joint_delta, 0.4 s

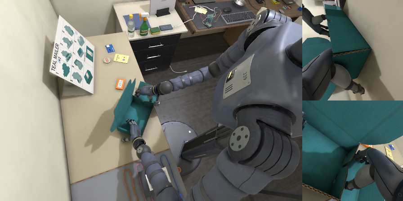R joints 3 12 -45 91 -17 -58 51, 422 -51 854, 0 0 -100, 100 5 0, 75, tips 15 4 126, 21 92 126, 4 96 125, -13 98 122, -27 95 107. L joints 5 43 -56 86 -29 -2 1, 434 188 840, 73 8 -68, -7 100 4, 93, tips 15 8 124, 20 -101 126, 4 -101 125, -13 -102 122, -27 -101 104. Torso joints 922. Base. Camera 313 380 1747, 6 -44 -90, -92 -38 12

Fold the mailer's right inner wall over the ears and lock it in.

R494571508620559479435494t500508499i500495500m500492500r500493500l499498500 L504488492479490480490485t500500500i510511502m500500500r500501500l500500500 T499 B500500500
